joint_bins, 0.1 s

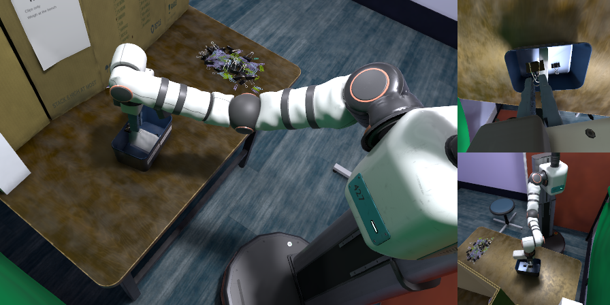R joints 43 25 61 19 -104 10, 502 -394 131, 4 1 -100, -37 -93 -2, 11. Torso joints 781. Camera 460 147 822, -23 -51 -83, -97 20 14

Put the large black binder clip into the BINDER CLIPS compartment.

124 135 123 134 135 123 1 128
